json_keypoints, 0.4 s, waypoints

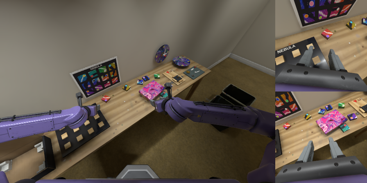R 472 -107 187, 68 23 -70, 32 -95 0, 48. L 475 269 116, 68 4 -73, 5 -100 0, 49. Base. Head 0 50. Camera 127 0 680, 64 0 -77, 0 -100 0
{"right": {"points": [390.4, -134.7, 270.9, 460.9, -75.1, 187.1, 482.9, -139.3, 187.4]}, "left": {"points": [393.0, 264.5, 203.5, 476.5, 234.2, 115.7, 472.8, 303.2, 115.6]}, "base": [0.0, 0.0, 0.000], "head": [-0.002, 0.873]}

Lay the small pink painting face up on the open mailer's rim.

{"right": {"points": [390.3, -134.5, 270.9, 460.9, -74.9, 187.1, 482.9, -139.1, 187.4]}, "left": {"points": [392.4, 264.8, 204.1, 476.0, 234.5, 116.4, 472.3, 303.5, 116.3]}, "base": [0.0, 0.0, -0.215]}
